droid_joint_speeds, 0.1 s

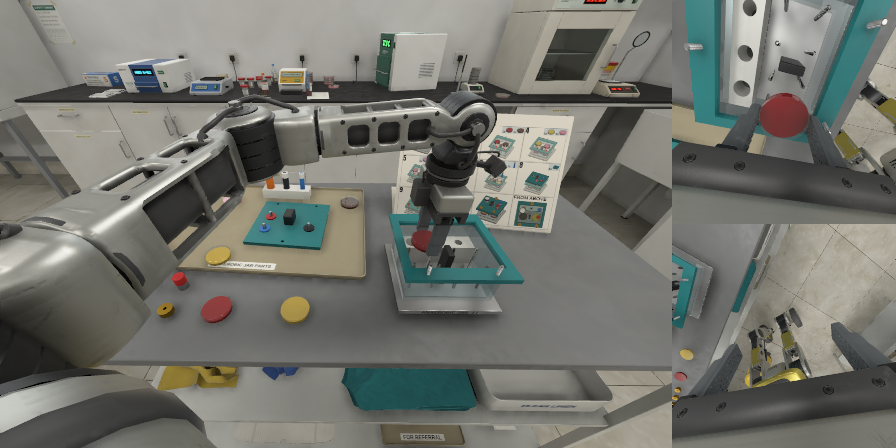R joints 140 57 -100 108 -53 111 -107, 330 -250 360, 0 0 -100, -29 -96 0, 110. L joints 91 20 -86 78 -89 95 -2, 506 73 141, -1 0 -100, -86 -50 0, 57. Torso joints 415. Base. Camera 115 42 450, 68 39 -62, 50 -86 0

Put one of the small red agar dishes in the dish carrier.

[0.00, 0.01, 0.00, 0.00, 0.00, 0.00, -0.01, 0.00, -0.03, -0.03, -0.02, -0.05, -0.02, -0.03, -0.01, 0.51, 0.000, 0.000, 0.000, 0.00]
